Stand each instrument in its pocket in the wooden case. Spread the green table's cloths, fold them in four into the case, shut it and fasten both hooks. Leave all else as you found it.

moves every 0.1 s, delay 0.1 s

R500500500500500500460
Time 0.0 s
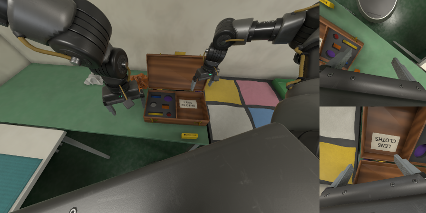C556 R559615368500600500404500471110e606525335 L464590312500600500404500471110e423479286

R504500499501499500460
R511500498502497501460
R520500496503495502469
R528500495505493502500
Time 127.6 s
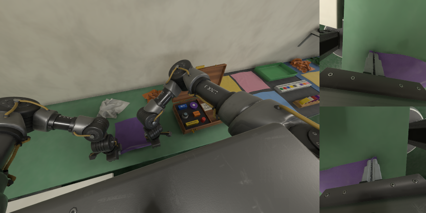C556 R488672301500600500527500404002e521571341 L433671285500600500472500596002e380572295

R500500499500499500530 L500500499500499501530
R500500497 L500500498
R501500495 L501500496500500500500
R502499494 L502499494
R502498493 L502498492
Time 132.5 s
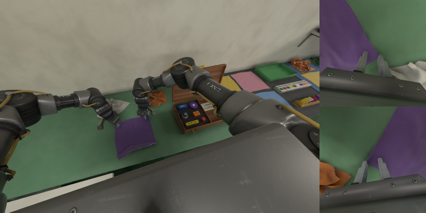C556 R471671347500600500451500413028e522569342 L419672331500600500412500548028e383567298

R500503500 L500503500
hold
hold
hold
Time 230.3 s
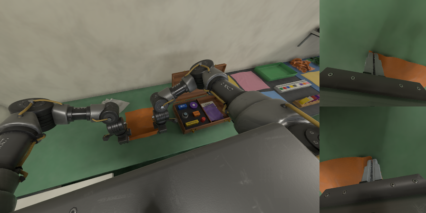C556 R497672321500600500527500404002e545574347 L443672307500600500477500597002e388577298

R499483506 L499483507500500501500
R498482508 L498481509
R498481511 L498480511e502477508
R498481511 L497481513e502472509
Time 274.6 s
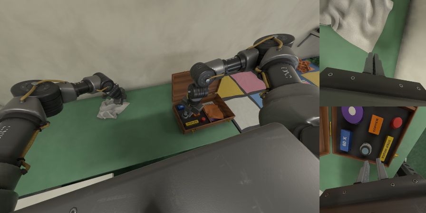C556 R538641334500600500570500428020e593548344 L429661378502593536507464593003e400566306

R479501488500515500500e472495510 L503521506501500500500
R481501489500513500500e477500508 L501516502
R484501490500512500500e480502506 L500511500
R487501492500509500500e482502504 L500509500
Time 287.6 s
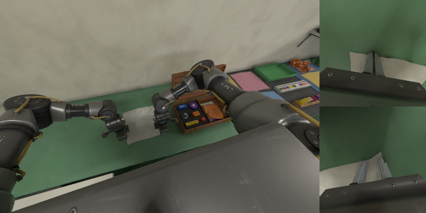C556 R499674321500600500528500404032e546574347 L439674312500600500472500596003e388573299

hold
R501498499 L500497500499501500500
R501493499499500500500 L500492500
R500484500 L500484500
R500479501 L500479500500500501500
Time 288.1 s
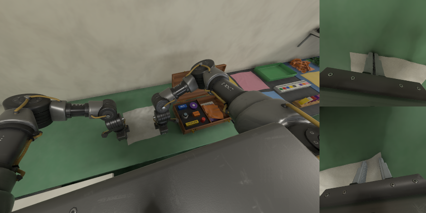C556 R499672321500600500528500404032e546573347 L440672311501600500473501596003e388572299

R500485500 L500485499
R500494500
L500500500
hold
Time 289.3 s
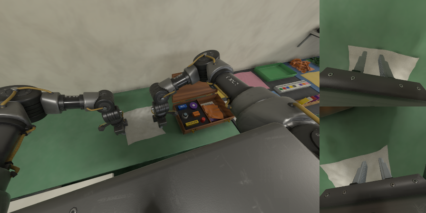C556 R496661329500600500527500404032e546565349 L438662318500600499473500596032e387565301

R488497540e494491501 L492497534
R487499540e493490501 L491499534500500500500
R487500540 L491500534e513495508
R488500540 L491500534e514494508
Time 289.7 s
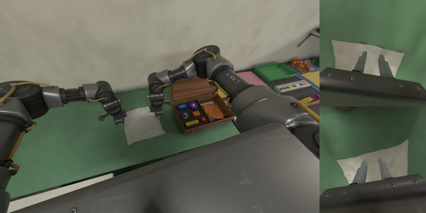C556 R491660345500600500528500404032e544561350 L435660332500600499473501596032e389562302

R488501540 L492501535
R488502538 L492503533
R489505534 L492507529
R491509527 L494510523
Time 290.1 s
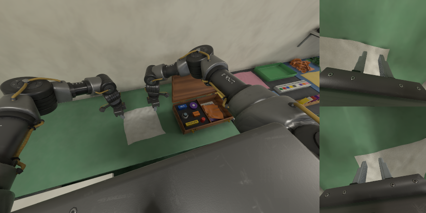C556 R486661362500600500528500404032e538560349 L431661346500600499473501596032e396561306

R494511519 L496510515
R497509512 L497508510
R499505506 L499504505
hold
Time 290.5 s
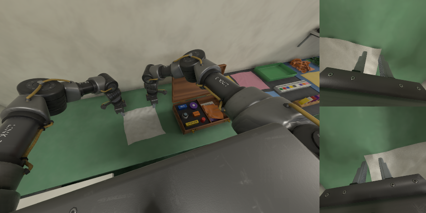C556 R484665369500600500528500404032e532563346 L430665352500600499473501596032e402564307

L500500500
hold
R499501500 L500501500
R498508499 L501507500
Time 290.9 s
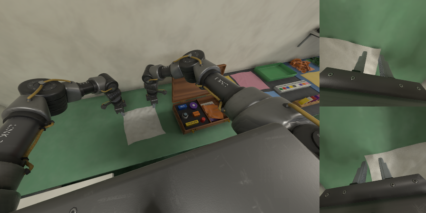C556 R484665369500600500527500404032e531564346 L429665353500600500473500596032e402565308

R498514498 L501513501
R499516498 L501516501500499500500
R500515500 L500515500
R500512500 L500512500
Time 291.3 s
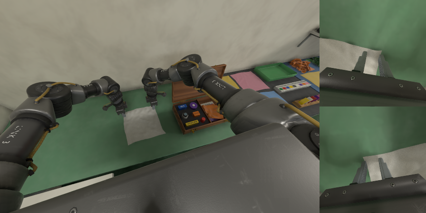C556 R483671369500600500527500404032e529567345 L430671353500600500472500596032e405568307

R500508500 L500508500
L500504500
hold
R500501500
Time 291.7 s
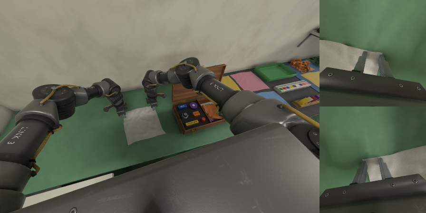C556 R483673369500600500527500404032e528570344 L430673353500600500472500596032e406571307

hold
R500501500500500500497 L500501500500500500497
hold
R500502500 L500502499
R500503500500500500497 L500502499500500500497
L500503500
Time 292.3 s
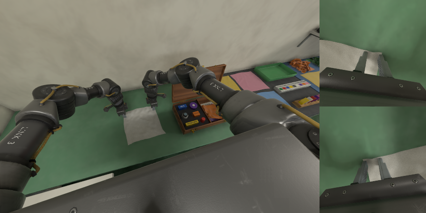C556 R483674369500600500527500404029e528570344 L430673353500600500472500596029e406571307

R500503500500500500497 L500503500500500500497
hold
R500503501500500500497 L500503500500500500497
hold
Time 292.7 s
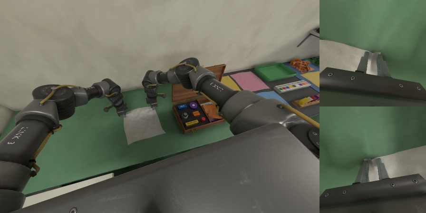C556 R483674369500600500527500404023e528570344 L430673353500600500472500596023e406571308

R500503501500500500497 L500503500500500500497
hold
R500503500500500500497 L500503501500500500497
hold
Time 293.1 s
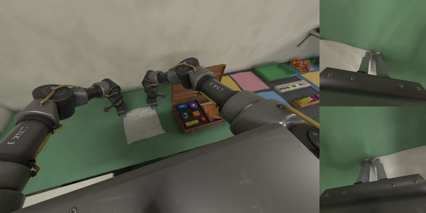C556 R483674369500600500527500404018e528570344 L430673353500600500472500596018e406571308

R500503501500500500497 L500503500500500500497
hold
R500504501500500500497 L500503500500500500497
hold
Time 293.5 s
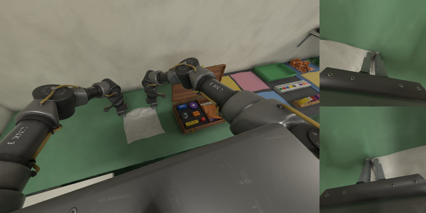C556 R483674369500600500527500404012e528570344 L430673353500600501472499596012e406571308

R500503500500500500497 L500503501500501500497
hold
R500503501500500500497 L499503501500500500497
hold
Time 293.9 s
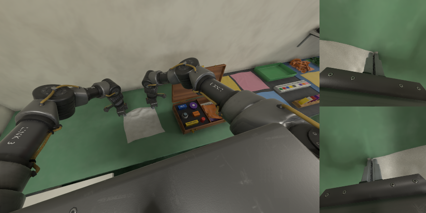C556 R483674369500600500527500404002e528570344 L430673353500600501472499596003e406571308

hold
R500503501500500500507 L500503500500500500507
hold
hold
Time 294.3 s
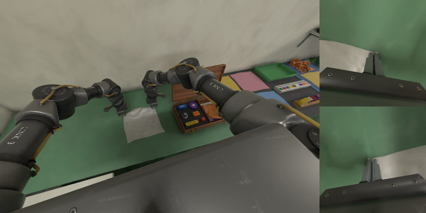C556 R483674369500600500528500404002e528570344 L430673353500600501472499596002e406571308

hold
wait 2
R500500500500500500490 L500500500499500500490
R501497499 L500497498
R501491497499499500500 L501491497
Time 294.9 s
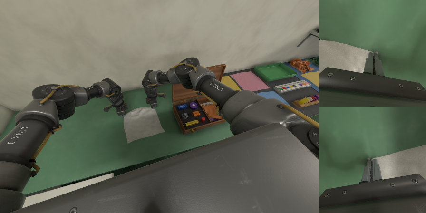C556 R483673369500600500528500404002e528570344 L430673353500600500472500596002e406571307

R502486495 L502485495
R502482492500500500500 L502482492
R503480491 L503481490
R503480490 L504480490
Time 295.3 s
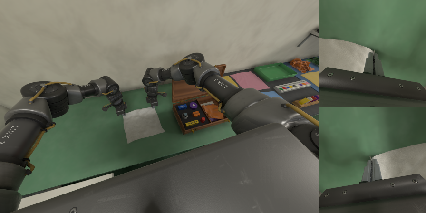C556 R484667366500600500528500404002e532566346 L431667350500600500472500596002e402567307

R505481488 L504481488
R505482486 L504482486
R505483485 L505483485
R505484484 L506485483
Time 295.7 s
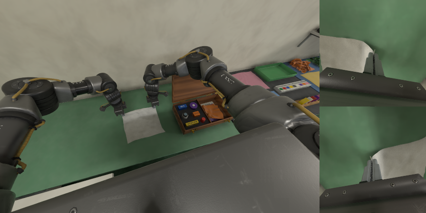C556 R486659361500600500528500404002e537561348 L432659345500600500472500596002e396562306

R506487482 L506487482
R506489481 L506489481
R506491480 L506491481
R507494479e508495502 L507494479e493494497
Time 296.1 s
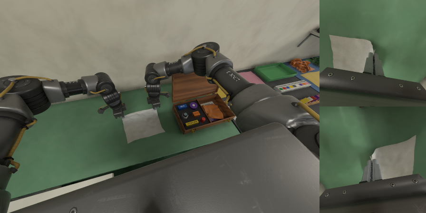C556 R488654354500600500528500404002e542558350 L435654337500600500472500596002e392559304

R507497478e505497501 L508497478
R507500479e507499501 L507500479
R507503479 L507503479
R507507479 L507507479
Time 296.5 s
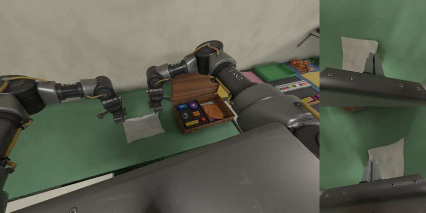C556 R491653345500600500528500404002e545556350 L438653328500600500472500596002e390557304

R506509480 L507508480
R507512480 L506512480
R506513482 L506513482
R505515484 L506515484
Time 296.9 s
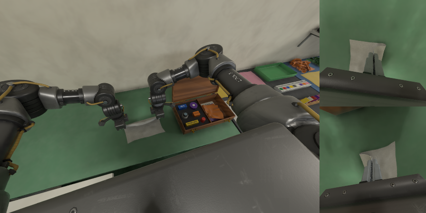C556 R494657336500600500528500404002e546560350 L440657320500600500472500596002e389561303

R505517486 L505517485
R504518487 L504519487
R504519488 L504519489
R503517491 L503517491
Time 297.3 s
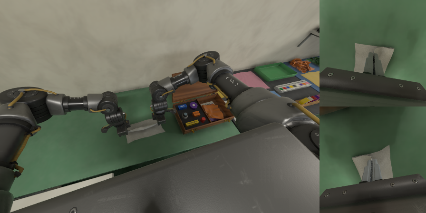C556 R496664330500600500528500404002e546566349 L442664314500600500472500596002e390568301

R502515493 L502515493
R501512495 L502512495
R501509497 L501509497
hold
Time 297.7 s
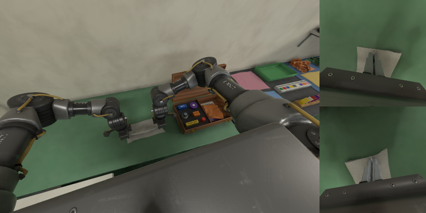C556 R496670328500600500528500404002e546571348 L443670311500600500472500596002e391573300

L500501499
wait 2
R500500500500500500510 L500500500500500500510
R500498500500500500509 L500498500500500500509
R500495499 L500495500
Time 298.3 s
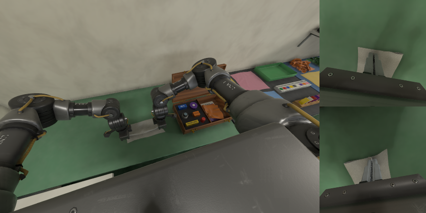C556 R497670328500600500528500404002e546572347 L443671311500600500472500596002e391574300

R500491499 L500491499
R500486499 L500485499
R500482502e500484504 L500482502
R498484507 L498484507
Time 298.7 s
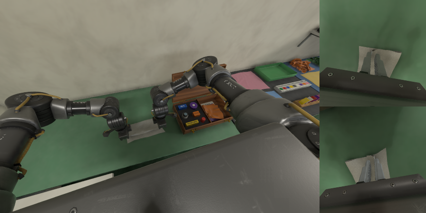C556 R497667327500600500528500404011e547570348 L443667311500600500472500596011e390571301

R496489513 L497489513e499487503
R495497517 L495497517e499491502
R495502517 L495503517
R497503511 L497503511
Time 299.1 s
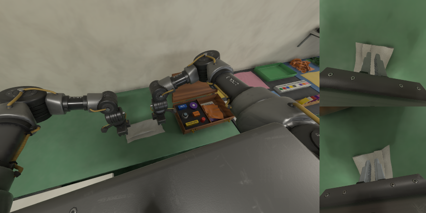C556 R495662332500600500528500404011e546565349 L442662316500600500472500596011e390567302

L499501504
hold
R500500499
hold
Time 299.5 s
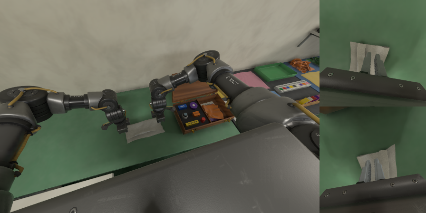C556 R494663335500600500528500404011e546565349 L441663318500600500472500596011e390567302

hold
R500509499 L500508498
R500517497499500500500 L499517496499500499500
R500521497 L500521496
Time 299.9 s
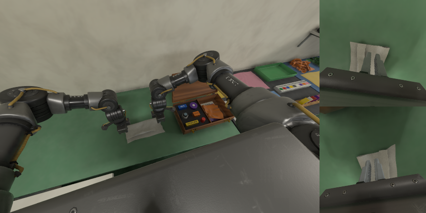C556 R494664335500600500528500404011e546566349 L441664318500600500472500596011e390568302

R500519498 L500519497
R501515499 L501515499
R501510500 L500510499
hold
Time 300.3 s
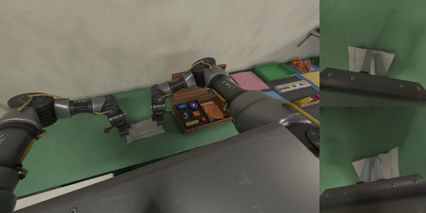C556 R495672334500600499528499404011e546572347 L441672317501600499472501596011e391574300

L500502499
L500502500
hold
hold
hold
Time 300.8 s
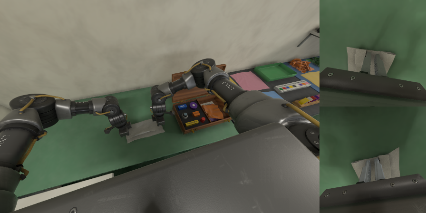C556 R494673334500600499528499404011e545573347 L441673317501600499472501596011e391574300

R501502499500500500525 L500502499500500500525
R502502495 L501502495
R503503491 L502502491
R503503492 L502503492
R502503496 L501503496
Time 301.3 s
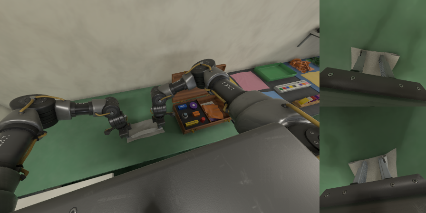C556 R495673332500600500528500404035e546573347 L442673315500600500472500596036e390575300

L500503498
hold
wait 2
R501503499
R502503496499500499527 L501503496499500500526
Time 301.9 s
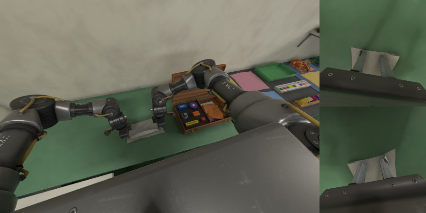C556 R495673331500600500528500404035e546574347 L442673315500600500472500596036e390575300

R503503492 L502503492
R503503490 L503503490
R503503492 L502503492
hold
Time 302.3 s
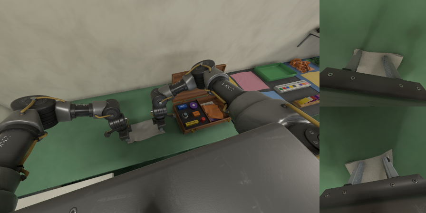C556 R496673328500600500528499404057e546574347 L443673312500600500472500596062e390576300

L500503499499501500500
hold
R501504500
hold
hold
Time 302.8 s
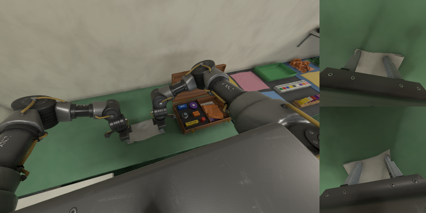C556 R496673328500600500528500404062e546574347 L443673311500600500473500596062e391576300

R501498500 L499498500
R501493501 L500492500
R498486503500501500500 L501486504500499500500
R495483505 L502483507
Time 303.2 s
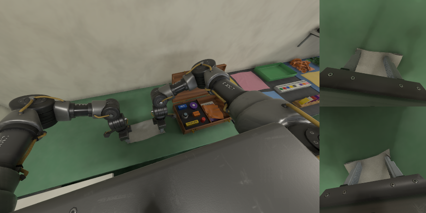C556 R496671328500600499528499404062e546573347 L443671311500600499473501596062e390575299

R488488511 L503489515
R484497516 L503497523
R485505515 L503505520
R490510509 L504510513
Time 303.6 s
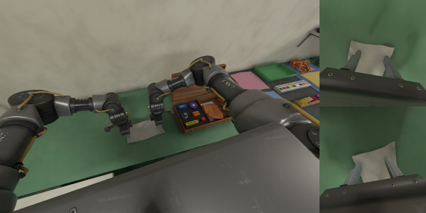C556 R491668333500600499527499404062e543570348 L444668319500600499472501596062e392571302

R496512502 L503512504
R499511499 L501511500
R500509499 L500509499
R500506501 L500507500
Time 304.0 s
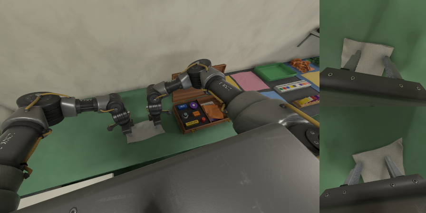C556 R489672334500600499527499404062e541573346 L445672320500600499472501596062e395574302

R500504501
R500502500
hold
hold
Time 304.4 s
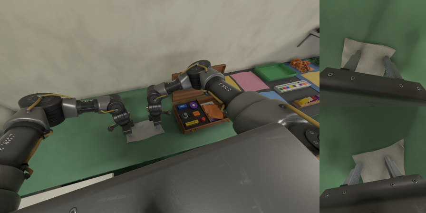C556 R489673335500600500527500404062e541574346 L445673320500600500472500596062e395575302

R500496500499499500500 L500499500
R500489500499497500500 L500496500
R500479500500495500500 L500492500
R500474499500494500500e500477506 L500489500
R497475498500491500500e497477505 L500486499
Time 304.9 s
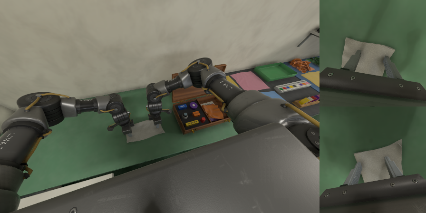C556 R490669334500600499531499405062e541571347 L445672320500600499472501596062e395574302

R495480497500487500500e495483503 L500484499
R494489496500485500500 L498483500
R493496497500485500500 L496484499
R493499496500486500500 L494485497e492485500
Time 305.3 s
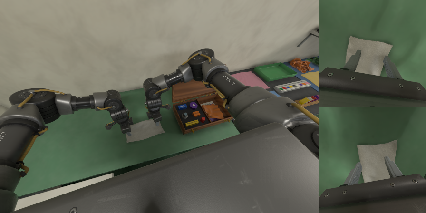C556 R488660333500600500547500412062e540563349 L445665320500600499472501596062e393570303

R493499496500486500500 L493486495e490488498
R493499496500486500500 L491488494e488491496
R493499496500485500500 L488490493e487492495
R493499497500485500500 L487493493500500500500
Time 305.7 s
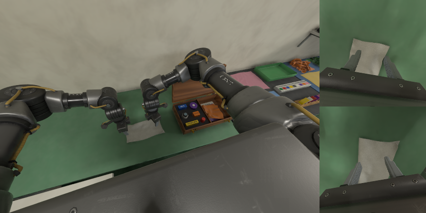C556 R485660332500600500564500423062e536562348 L442659318500600500472500596062e389565302

R493499497500486500500 L486494492
R492499496500486500500 L486494492
R493499496500486500500 L486494492
R493499496500485500500 L486495492e487489494
